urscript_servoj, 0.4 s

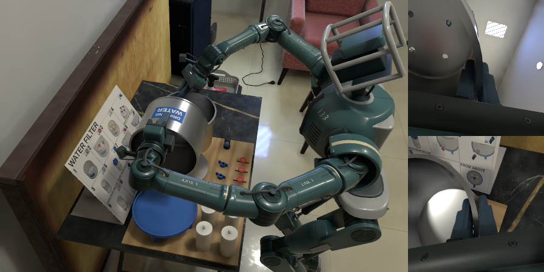R joints 111 33 -107 88 -92 47 30, 624 -90 987, 57 34 -75, 51 -86 -1, 10. L joints 102 46 -91 46 0 91 11, 569 253 1176, 0 -100 0, 0 0 100, 7. Torso joints 295. Base. Camera 342 991 1836, 12 -72 -69, -98 -19 3
servoj([1.9317, 0.5824, -1.8633, 1.5417, -1.5990, 0.8282, 0.5161]) # right
rq_move(232) # right
servoj([1.7780, 0.8059, -1.5812, 0.7973, 0.0072, 1.5799, 0.1961]) # left
rq_move(238) # left
set_torso([0.295])
set_base([0.000, 0.000, 0.0000])

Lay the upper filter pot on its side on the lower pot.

servoj([1.9305, 0.5892, -1.8569, 1.5436, -1.5855, 0.8269, 0.5123]) # right
rq_move(255) # right
servoj([1.7755, 0.8109, -1.5778, 0.8065, 0.0147, 1.5736, 0.1955]) # left
rq_move(255) # left
set_base([0.000, 0.070, -0.0016])
